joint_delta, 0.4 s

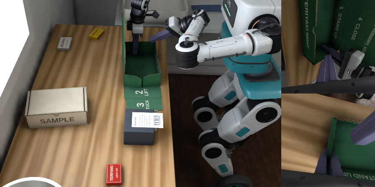R joints 95 23 -105 83 -87 77 -123, 526 -109 26, 6 -2 -100, -3 100 -2, 9. L joints 83 13 -96 125 27 -89 34, 446 -72 115, 74 -31 -60, 67 30 68, 0. Torso joints 300. Base. Camera 577 1334 1024, -5 -75 -66, -100 3 3

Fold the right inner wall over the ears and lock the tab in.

R490484487488488500506491 L458445455439424508532500 B500500500
